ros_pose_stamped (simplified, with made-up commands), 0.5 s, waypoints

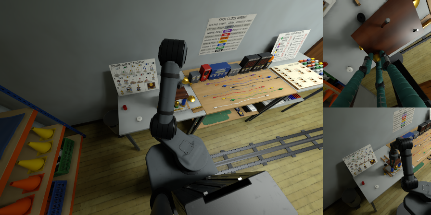R 508 -79 952, 0 0 -100, 5 -100 0, 25. Base. Head -17 56. Camera 8 148 1613, 53 -16 -83, -29 -96 0
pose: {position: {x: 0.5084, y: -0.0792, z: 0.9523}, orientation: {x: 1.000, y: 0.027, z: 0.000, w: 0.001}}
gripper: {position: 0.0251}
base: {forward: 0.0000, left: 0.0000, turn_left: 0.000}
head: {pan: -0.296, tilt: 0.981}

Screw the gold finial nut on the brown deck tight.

pose: {position: {x: 0.5086, y: -0.0791, z: 0.9531}, orientation: {x: 0.997, y: 0.074, z: 0.001, w: 0.002}}
gripper: {position: 0.0401}
